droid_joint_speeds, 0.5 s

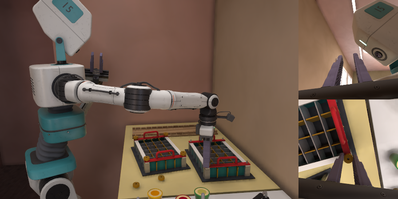R joints 87 65 -97 66 -87 81 52, 498 -527 895, 0 0 -100, -77 -64 0, 25. L joints 13 11 -31 139 -49 33 -52, 233 -27 1330, -14 -65 74, -92 36 14, 30. Torso joints 384. Base. Camera -130 -1144 1347, 50 84 -21, 86 -51 -3

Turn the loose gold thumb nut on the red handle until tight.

[0.00, 0.00, 0.00, 0.00, 0.00, 0.00, 0.00, 0.69, 0.00, 0.00, 0.00, 0.00, 0.00, 0.00, 0.00, 0.76, 0.000, 0.000, 0.000, 0.000]
